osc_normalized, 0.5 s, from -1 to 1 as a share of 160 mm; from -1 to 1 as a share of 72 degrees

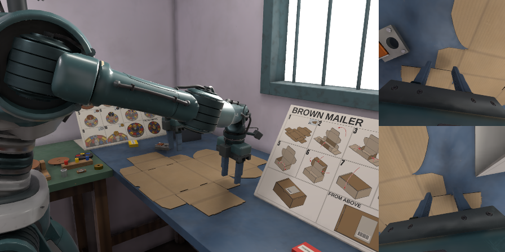R 567 -33 41, -2 8 -100, 13 -99 -8, 51. L 528 310 47, 1 -8 -100, 13 -99 8, 51. Base. Camera 29 -802 451, 44 86 -25, 89 -46 -2

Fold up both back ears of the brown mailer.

[0.040, 0.046, -0.164, 0.000, 0.000, 0.000, 0.08, 0.033, -0.008, -0.198, 0.000, 0.000, 0.000, 0.08, 0.000, 0.000, 0.000]
